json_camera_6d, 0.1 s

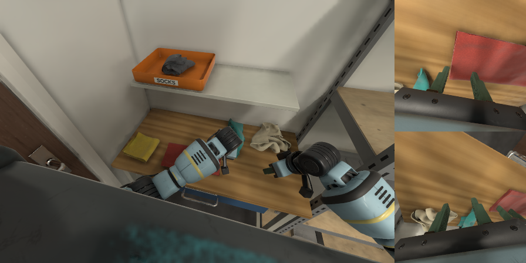R 289 143 606, -13 35 93, -94 26 -23, 48. L 90 112 709, -5 40 92, -97 -22 4, 48. Base. Head 15 47. Camera 1443, 0 -68 -73
{"right": {"position": [0.289, 0.143, 0.606], "rotation": [0.316, 0.902, -0.293, -0.940, 0.255, -0.226], "gripper": 0.048}, "left": {"position": [0.090, 0.112, 0.709], "rotation": [-0.220, 0.890, -0.398, -0.974, -0.221, 0.044], "gripper": 0.048}, "base": [0.000, 0.000, 0.000], "head": [0.261, 0.822]}

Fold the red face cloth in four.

{"right": {"position": [0.289, 0.143, 0.606], "rotation": [0.317, 0.902, -0.293, -0.940, 0.256, -0.227], "gripper": 0.048}, "left": {"position": [0.090, 0.113, 0.711], "rotation": [-0.219, 0.890, -0.399, -0.974, -0.220, 0.044], "gripper": 0.048}, "base": [0.000, 0.000, 0.000], "head": [0.262, 0.821]}
